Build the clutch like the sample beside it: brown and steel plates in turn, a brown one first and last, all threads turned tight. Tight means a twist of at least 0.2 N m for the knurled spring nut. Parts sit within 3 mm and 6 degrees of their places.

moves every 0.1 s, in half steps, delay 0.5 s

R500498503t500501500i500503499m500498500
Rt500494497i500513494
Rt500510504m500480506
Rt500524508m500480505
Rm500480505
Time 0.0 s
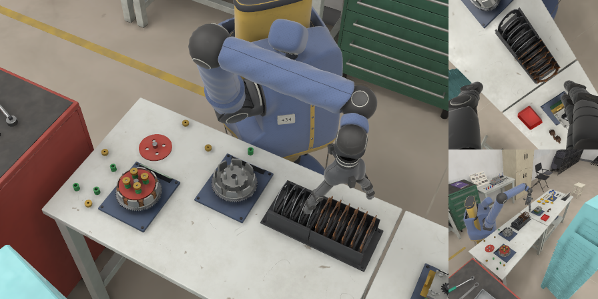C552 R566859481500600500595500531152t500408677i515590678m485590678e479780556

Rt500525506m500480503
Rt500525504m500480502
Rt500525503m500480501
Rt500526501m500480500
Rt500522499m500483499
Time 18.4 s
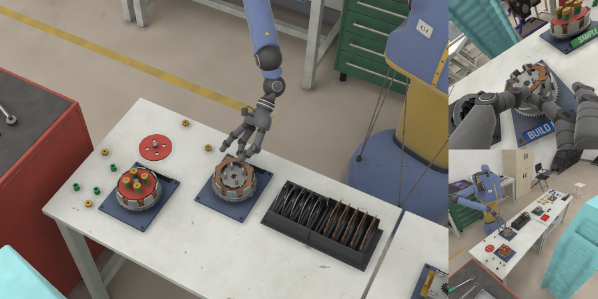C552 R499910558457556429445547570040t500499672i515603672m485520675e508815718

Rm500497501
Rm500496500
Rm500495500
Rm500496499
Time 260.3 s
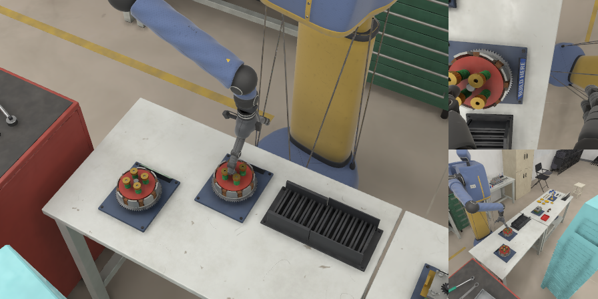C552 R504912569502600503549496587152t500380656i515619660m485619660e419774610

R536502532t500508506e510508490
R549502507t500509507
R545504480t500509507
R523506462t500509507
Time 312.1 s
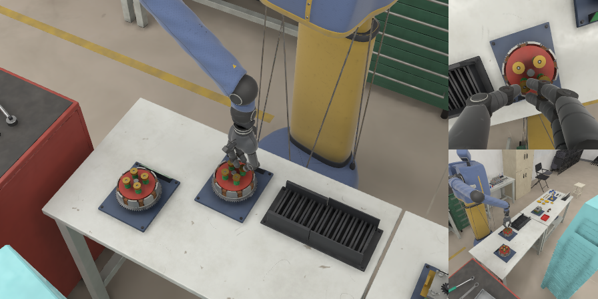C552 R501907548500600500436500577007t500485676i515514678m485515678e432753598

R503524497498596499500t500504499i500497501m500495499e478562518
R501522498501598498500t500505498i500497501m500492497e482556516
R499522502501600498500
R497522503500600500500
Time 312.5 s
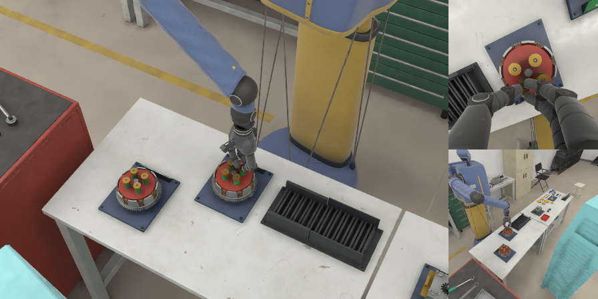C552 R500908548499600500452500587001t500488676i515510676m485513677e431755599

R496520505500602500500t500502500i500501502m500495498
R496520507501602498500e482554522
R498518512503600500500i500503503
R500518513503600500500t500500501m500500501
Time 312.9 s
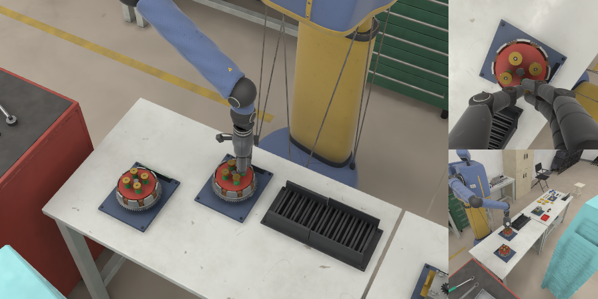C552 R500908548500600499520501598000t500491673i515505673m485513677e427764602

R501518514501600498500i500504504
R503518515501592498500i500505504m500501500e490548518
R504520514503560500500t500499501m500501500e497536510
Rt500499502i500506504m500502500e502526504
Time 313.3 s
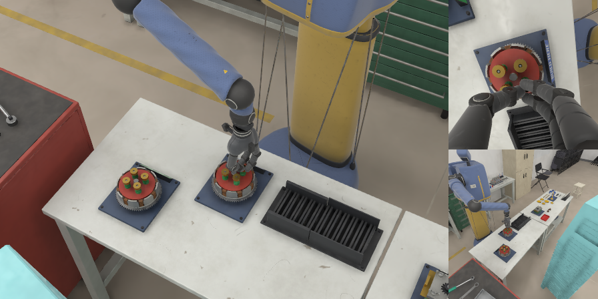C552 R500909547500600498581501559000t500492672i515503672m485508675e423774606

Rt500498502i500507504
R507520511501502498500
hold
R507516511
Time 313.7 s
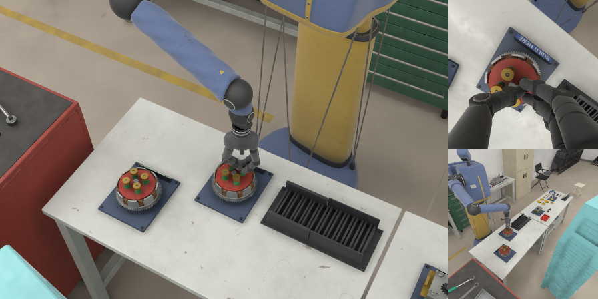C552 R499908548499600498600501495000t500492673i515502672m485508676e420782610

R507500511t500495503i500510505m500503501
R507484511501496498500t500489503i500516505m500509501
R501478506501472498500t500486503i500518505m500512502
R495476503501444498500t500489501i500513502m500511501
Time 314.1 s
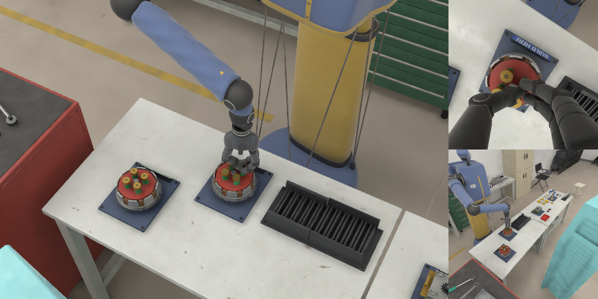C552 R499908548499600498600501491000t500492673i515502672m485510676e420783610

R491484498500424500500m500506501e498462496
R493492496500410500500m500502500e502456491
R493494496502404501500
R491494498502404501500
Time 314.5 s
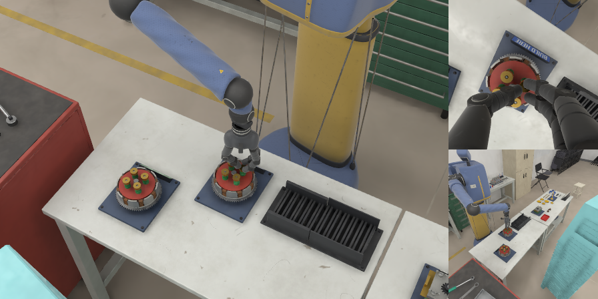C552 R499907549500600499600500495007t500485676i515513677m485515677e420782610

R491496498500406500500
R493496496500404500500
R491496498500404500500e508456491
R493496496500404500500e513452487
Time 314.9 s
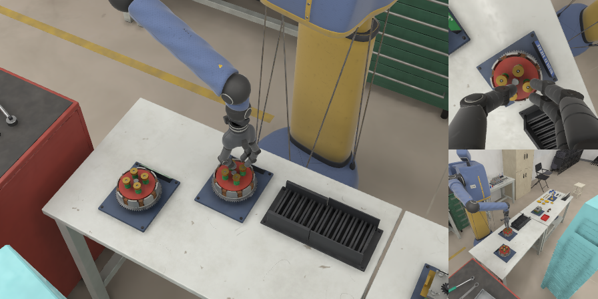C552 R497904548500600499585500552023t500476676i515522678m485523678e419774609

R493498496500402500500
R491498498500400500500
R491498498500400500500
R491498498500400500500e517456488
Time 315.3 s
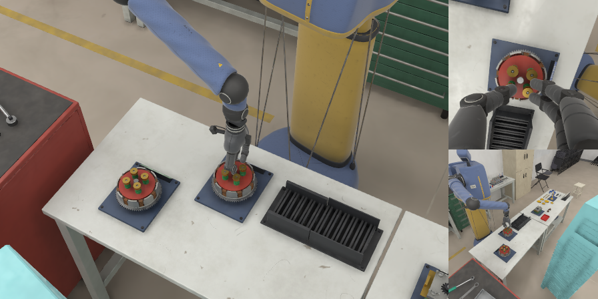C552 R494904548500600500530500595024t500476676i515522678m485522678e421766608

R491498498500400500500
R491496498500402500500
R491498498500402500500
R491500498500400500500e526462485
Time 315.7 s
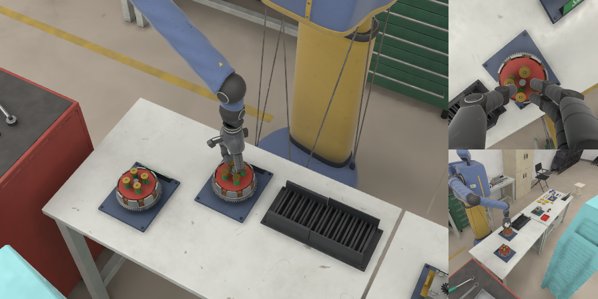C552 R492903547500600500458500591024t500476676i515522678m485522678e424756605

R490500497500400500500e528460485
R490502497500406500500e514482493
R488508495500420500500e496508502
R491508498500444500500e493514502
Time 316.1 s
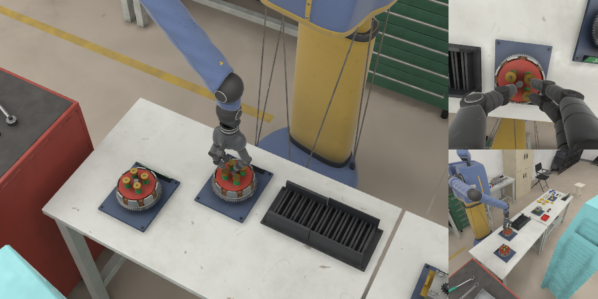C552 R490903546500600500411500546024t500476676i515522678m485522678e428747602

R497504500500474500500
hold
hold
R503496500
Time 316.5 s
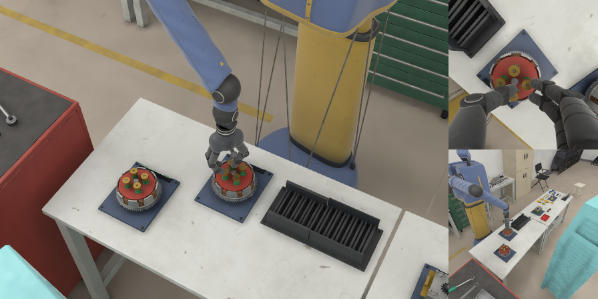C552 R487904546500600499403500474024t500476676i515522678m485522678e433739600

hold
hold
hold
hold
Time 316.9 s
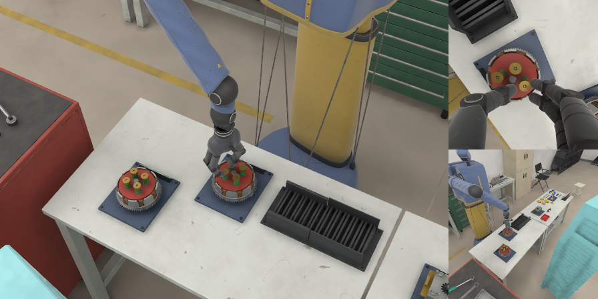C552 R486906545500600500413500451024t500476676i515522678m485522678e432740600

R503508500
R503518500
R503524500500498500500
R500522500
R502512501502500501500
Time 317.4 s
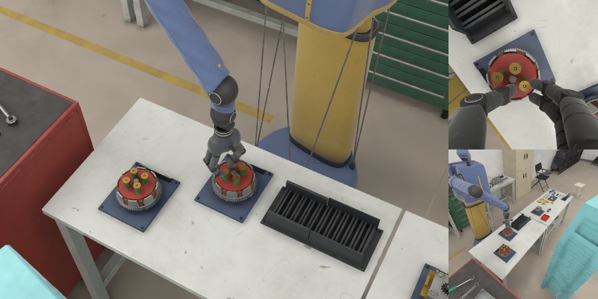C552 R486905545500600499413500451024t500476676i515522678m485522678e432740600

hold
Rt500499501
hold
Rt500503501i500496500m500496500
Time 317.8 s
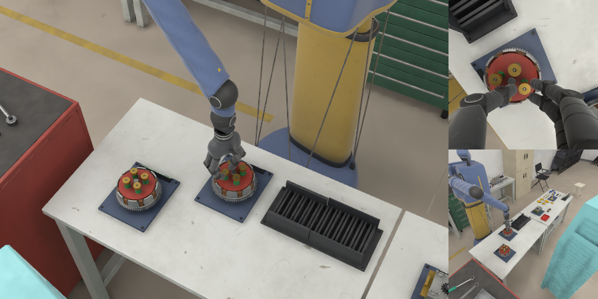C552 R486909545500600500413500450024t500476676i515522678m485522678e432743599

Rt500504500i500495500m500495500
R502500501t500505500m500495500
Rt500501500i500500501m500495500
Ri500501500m500499500
Rt500510496i500492497m500494497
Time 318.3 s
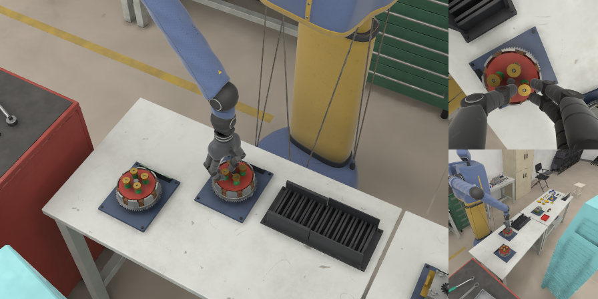C552 R485910545500600500413500451023t500477676i515522678m485522678e433745598

Rt500520492i500484494m500487495
Rt500523489i500482493m500484493
Rt500519491i500485494m500487495
Rt500521490i500484493m500486494
Rt500523489i500482492m500484493
Rt500525488i500481492m500483493
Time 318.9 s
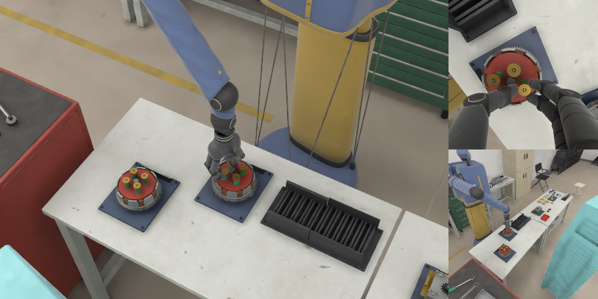C552 R485911545500600500413500451015t500480677i515519678m485517678e433745599

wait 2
R503496500500502500500
R503496500500514500500
R501496498500526500500t500522490i500483493m500485494
R503496500500534500500t500517493i500487495m500489496
R503498500500534500500t500520491i500485494m500487495e479530513
R503498500500522500500t500522490i500483494m500484494
Rt500524488i500482492m500482492
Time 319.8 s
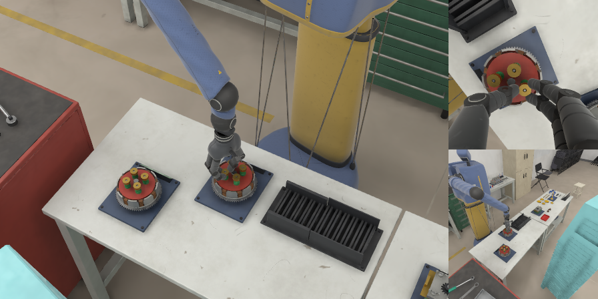C552 R486911545500600500412500452012t500482676i515518677m485516677e433745599

hold
hold
R502496501499516502500i500482493
R500496500499530502500
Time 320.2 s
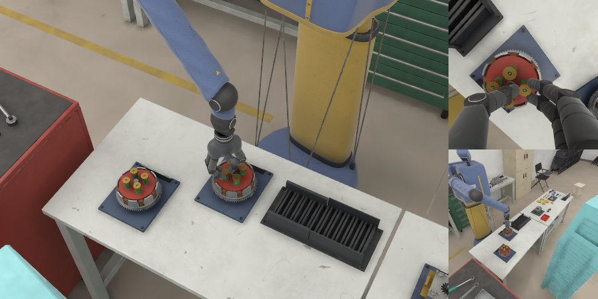C552 R486911545500600500404500473013t500482676i515517677m485517677e430749600

R500498500500536500500
R501498498500534500500
R502496501500522500500
R502496501500510500500
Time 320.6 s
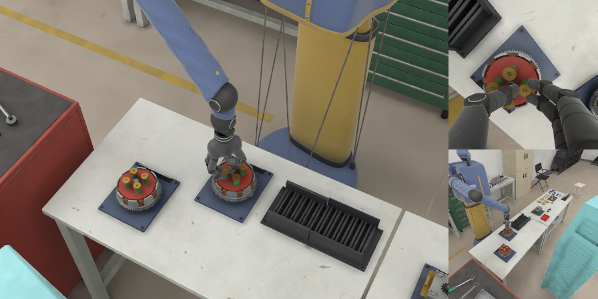C552 R486911545500600500403500475012t500482676i515517677m485516677e429750601

hold
hold
Rt500513495i500491497m500491497
Rt500499500i500499500m500499500
